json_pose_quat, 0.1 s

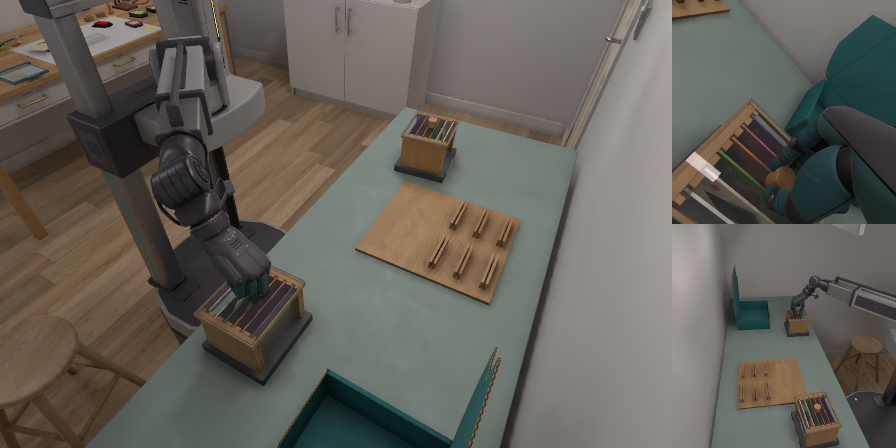R 578 -433 143, -4 -10 -99, 100 3 -4, 13, tips 15 33 123, 23 61 122, 4 62 124, -9 31 78, -18 32 71. Base. Camera 946 -759 747, -37 63 -69, 87 50 0
{"arm": {"position": [0.578, -0.433, 0.143], "rotation": [0.020, 0.694, 0.718, -0.048], "gripper": 0.013, "thumb": [0.015, 0.033, 0.123], "index": [0.023, 0.061, 0.122], "middle": [0.004, 0.062, 0.124], "ring": [-0.009, 0.031, 0.078], "little": [-0.018, 0.032, 0.071]}, "base": [0.000, 0.000, 0.000]}

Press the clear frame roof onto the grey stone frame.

{"arm": {"position": [0.578, -0.433, 0.145], "rotation": [0.019, 0.692, 0.720, -0.047], "gripper": 0.000, "thumb": [0.012, 0.048, 0.120], "index": [0.021, 0.048, 0.120], "middle": [0.004, 0.053, 0.121]}}
